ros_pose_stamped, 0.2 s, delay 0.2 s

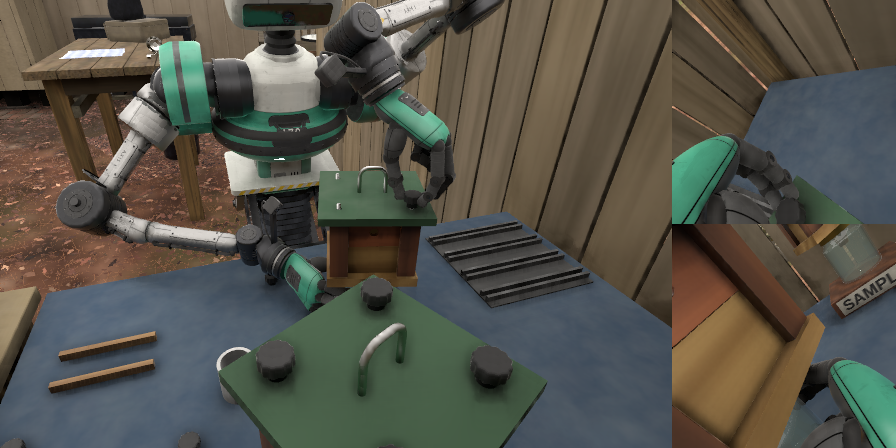R 475 45 58, 17 96 -21, 99 -17 0, 79, tips 15 -2 125, 24 92 126, 6 91 125, -10 42 56, -22 42 51. L 538 88 258, 0 0 -100, -69 -73 0, 19, tips 15 -31 125, 23 -65 125, 6 -64 125, -10 -43 56, -22 -42 51. Base. Camera 994 -168 513, -82 26 -51, 30 95 0
right_pose: {position: {x: 0.4755, y: 0.0447, z: 0.0582}, orientation: {x: -0.594, y: -0.502, z: -0.482, w: 0.404}}
right_gripper: {position: 0.0787}
right_thumb: {thumb_x: 0.0149, thumb_y: -0.0021, thumb_z: 0.1246}
right_index: {index_x: 0.0239, index_y: 0.0919, index_z: 0.1256}
right_middle: {middle_x: 0.0061, middle_y: 0.0913, middle_z: 0.1251}
right_ring: {ring_x: -0.0103, ring_y: 0.0419, ring_z: 0.0563}
right_little: {little_x: -0.0218, little_y: 0.0415, little_z: 0.0513}
left_pose: {position: {x: 0.5383, y: 0.0878, z: 0.2582}, orientation: {x: 0.929, y: -0.369, z: 0.000, w: 0.001}}
left_gripper: {position: 0.0188}
left_thumb: {thumb_x: 0.0153, thumb_y: -0.0305, thumb_z: 0.1245}
left_index: {index_x: 0.0229, index_y: -0.0646, index_z: 0.1252}
left_middle: {middle_x: 0.0060, middle_y: -0.0640, middle_z: 0.1249}
left_ring: {ring_x: -0.0099, ring_y: -0.0432, ring_z: 0.0558}
left_little: {little_x: -0.0217, little_y: -0.0415, little_z: 0.0512}
base: {forward: 0.0000, left: 0.0000, turn_left: 0.000}

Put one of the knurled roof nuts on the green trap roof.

right_pose: {position: {x: 0.4757, y: 0.0454, z: 0.0583}, orientation: {x: -0.594, y: -0.501, z: -0.483, w: 0.403}}
right_gripper: {position: 0.0639}
right_thumb: {thumb_x: 0.0169, thumb_y: 0.0346, thumb_z: 0.1230}
right_index: {index_x: 0.0227, index_y: 0.0741, index_z: 0.1255}
right_middle: {middle_x: 0.0059, middle_y: 0.0734, middle_z: 0.1231}
right_ring: {ring_x: -0.0105, ring_y: 0.0421, ring_z: 0.0561}
right_little: {little_x: -0.0211, little_y: 0.0407, little_z: 0.0520}
left_pose: {position: {x: 0.5374, y: 0.0900, z: 0.2579}, orientation: {x: 0.671, y: -0.741, z: 0.002, w: 0.003}}
left_gripper: {position: 0.0038}
left_thumb: {thumb_x: 0.0145, thumb_y: -0.0466, thumb_z: 0.1194}
left_index: {index_x: 0.0219, index_y: -0.0583, index_z: 0.1236}
left_middle: {middle_x: 0.0058, middle_y: -0.0544, middle_z: 0.1210}
left_ring: {ring_x: -0.0101, ring_y: -0.0435, ring_z: 0.0556}
left_little: {little_x: -0.0213, little_y: -0.0415, little_z: 0.0513}
base: {forward: 0.0000, left: 0.0001, turn_left: 0.000}
